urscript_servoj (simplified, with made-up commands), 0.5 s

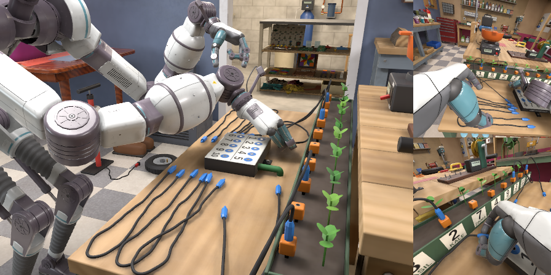R joints 99 11 -69 80 9 -89 132, 957 85 19, 56 32 -77, 50 -87 1, 0, tips 25 42 133, 27 69 135, 9 55 79. L joints 60 35 15 122 57 -96 49, 696 337 194, 17 -62 -77, -96 -27 0, 50, tips 21 -10 153, 22 -106 154, 9 -55 93. Torso joints 284. Base. Camera 1084 -856 409, -35 86 -37, 93 37 0
right: servoj([1.7233, 0.1838, -1.2088, 1.3944, 0.1531, -1.5538, 2.3064])
right: rq_move(255)
right: set_thumb([0.025, 0.042, 0.133])
right: set_index([0.027, 0.069, 0.135])
right: set_middle([0.009, 0.055, 0.079])
left: servoj([1.0442, 0.6038, 0.2638, 2.1362, 0.9977, -1.6786, 0.8473])
left: rq_move(147)
left: set_thumb([0.021, -0.010, 0.153])
left: set_index([0.022, -0.106, 0.154])
left: set_middle([0.009, -0.055, 0.093])
set_torso([0.284])
set_base([0.000, 0.000, 0.0000])

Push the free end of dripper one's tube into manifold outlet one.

right: servoj([1.7244, 0.2898, -1.2297, 1.5080, 0.2823, -1.2753, 2.0805])
right: set_thumb([0.026, 0.051, 0.129])
right: set_index([0.029, 0.061, 0.131])
right: set_middle([0.009, 0.056, 0.079])
